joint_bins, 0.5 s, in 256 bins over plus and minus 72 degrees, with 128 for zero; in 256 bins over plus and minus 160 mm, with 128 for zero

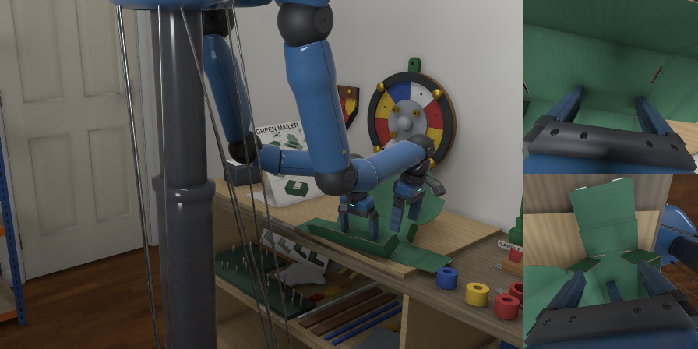R joints -8 11 89 8 -100 -98, 491 -124 115, -2 14 -99, -95 -30 -3, 94. L joints -31 7 79 -9 -78 50, 460 29 35, 21 7 -98, -30 95 0, 93. Torso joints 784. Base. Camera -583 -1170 685, 48 83 -29, 86 -50 0

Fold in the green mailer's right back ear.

127 128 123 127 133 128 255 128 128 128 128 128 128 255 128 128 128 128
